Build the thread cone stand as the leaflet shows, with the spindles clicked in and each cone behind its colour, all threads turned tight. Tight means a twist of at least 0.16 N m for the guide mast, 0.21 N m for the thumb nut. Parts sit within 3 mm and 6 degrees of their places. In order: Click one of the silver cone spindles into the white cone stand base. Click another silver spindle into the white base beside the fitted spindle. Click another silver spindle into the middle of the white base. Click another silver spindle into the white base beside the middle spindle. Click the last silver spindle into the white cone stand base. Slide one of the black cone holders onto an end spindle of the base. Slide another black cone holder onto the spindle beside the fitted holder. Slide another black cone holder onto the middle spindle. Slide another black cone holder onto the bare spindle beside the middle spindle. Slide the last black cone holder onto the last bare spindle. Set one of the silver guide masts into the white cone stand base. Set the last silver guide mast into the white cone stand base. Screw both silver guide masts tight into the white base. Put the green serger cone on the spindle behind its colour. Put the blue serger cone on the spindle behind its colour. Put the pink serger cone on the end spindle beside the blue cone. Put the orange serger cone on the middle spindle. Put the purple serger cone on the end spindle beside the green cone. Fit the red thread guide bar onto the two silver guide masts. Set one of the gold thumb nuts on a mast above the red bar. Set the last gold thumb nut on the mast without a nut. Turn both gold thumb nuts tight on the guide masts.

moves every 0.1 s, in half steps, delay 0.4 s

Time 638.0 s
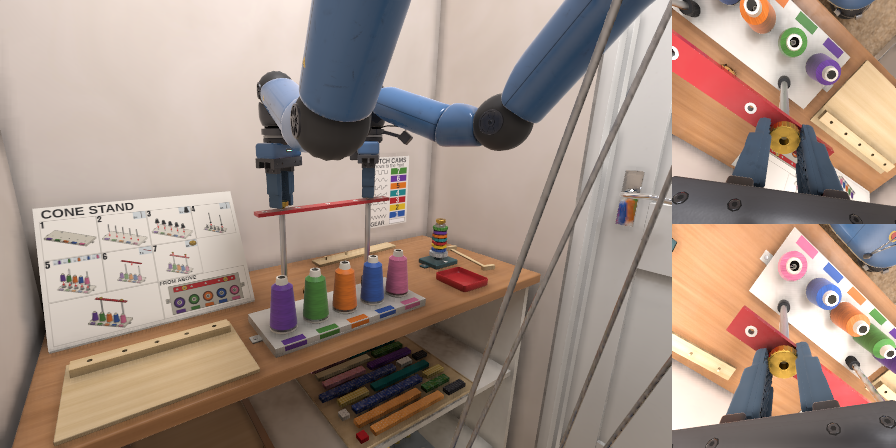C515 R519540473500600500466500406026e572497416 L469540442500600500433500426028e497498369

R500500500498610499500 L501502498500610500500
R500500500500608500500 L501502498500610500500
R500500500500610500500 L500502500500610500500
R500500500500610500500 L500502500500608500500
R500500500500610500500 L501502498500610500500
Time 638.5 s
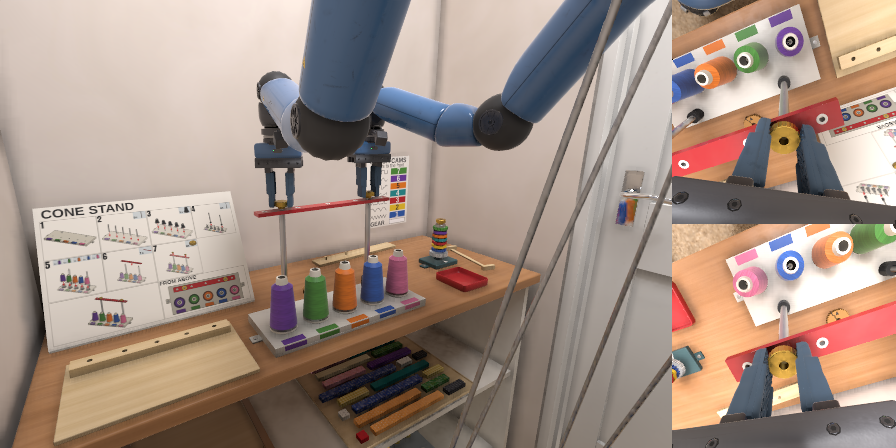C515 R519540473500600500402500481026e572497416 L469540442500600500402500520028e497498369

R500500500500608500500 L501502498500610500500
R500500500500610500500 L500502500500610500500
R500500500500610500500 L500502500500610500500
R500500500500610500500 L501502498500610500500
R500500500498608499500 L501502498500608500500
